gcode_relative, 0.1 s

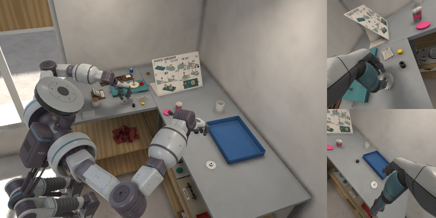R 661 -496 315, 0 0 -100, 100 0 0, 119, tips 21 -14 152, 30 130 154, 6 130 155. L 715 302 49, 0 0 -100, -100 -7 0, 26, tips 22 -35 153, 34 -81 154, 9 -82 154. Base. Camera -129 -1147 1387, 49 57 -66, 78 -63 4

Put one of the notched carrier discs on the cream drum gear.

T2 G91 G1 X-0.4 Y0.1 Z-3.1 A0.0 B0.0 C0.0 S26.4
